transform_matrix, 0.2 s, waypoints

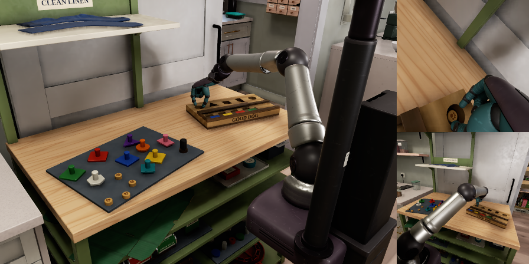R 732 -179 52, 5 2 -100, 94 35 5, 14, tips 16 26 124, 15 67 126, 6 43 68, -10 42 61, -22 41 56. Base. Camera -322 758 625, 67 -59 -45, -66 -75 2
matrix: -0.350 0.935 0.049 0.732 0.937 0.349 0.021 -0.179 0.003 0.053 -0.999 0.052; gripper: 0.014; thumb: 0.016 0.026 0.124; index: 0.015 0.067 0.126; middle: 0.006 0.043 0.068; ring: -0.010 0.042 0.061; little: -0.022 0.041 0.056
base: 0.000 0.000 0.000

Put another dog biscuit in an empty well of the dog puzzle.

matrix: -0.350 0.936 0.049 0.732 0.937 0.349 0.020 -0.178 0.002 0.053 -0.999 0.057; gripper: 0.017; thumb: 0.016 0.024 0.124; index: 0.015 0.070 0.126; middle: 0.006 0.043 0.070; ring: -0.010 0.042 0.063; little: -0.022 0.041 0.057
base: 0.000 0.001 0.000
